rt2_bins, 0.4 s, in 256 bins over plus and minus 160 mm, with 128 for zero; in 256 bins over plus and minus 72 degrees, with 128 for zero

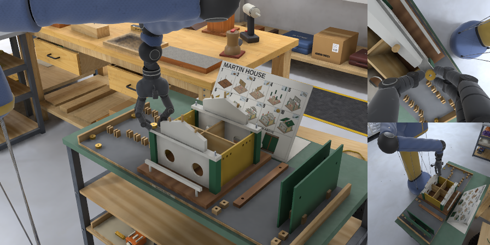R 615 -201 195, -1 0 -100, -81 58 1, 19, tips 0 -20 176, 15 20 177, -15 23 178. Base. Camera -241 -1312 968, 58 65 -49, 73 -68 -3

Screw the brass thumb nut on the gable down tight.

0 129 131 128 127 128 201 220 128 128 128 128 128 128 128 127 128 128 128 128
